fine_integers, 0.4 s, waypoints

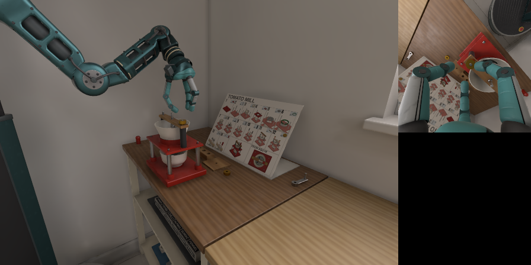R 457 288 279, 12 -4 -99, -84 52 -13, 45, tips 0 -31 152, 27 16 152, -27 15 152. Base. Camera 662 -374 420, -22 92 -32, 97 23 -1
45697,28787,27871,-14863,26643,-1481,4546,0,-3117,15228,2692,1554,15247,-2671,1542,15210,0,0,0

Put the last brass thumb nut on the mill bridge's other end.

45697,28767,27864,-14863,26606,-1458,4561,0,-3191,15178,2695,1525,15252,-2633,1545,15228,331,-3,-213
